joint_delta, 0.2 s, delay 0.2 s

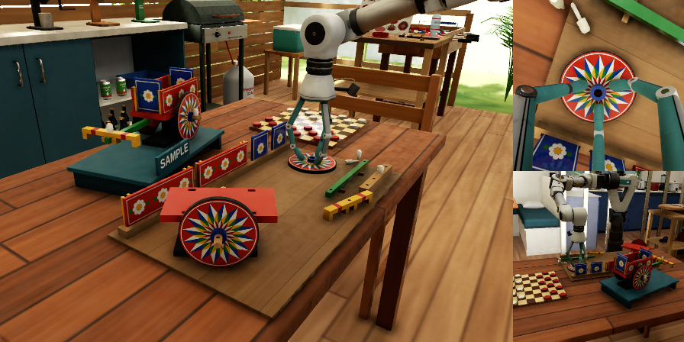R joints 91 63 -112 69 -82 68 95, 564 -474 29, -1 0 -100, 1 100 0, 36, tips 0 -24 200, 21 12 200, -21 12 200. Torso joints 335. Base. Camera 80 358 410, 57 -72 -41, -78 -63 2

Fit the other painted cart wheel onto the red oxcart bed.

R498500500500500497501489t500506500i495497500m504497500 B500500500
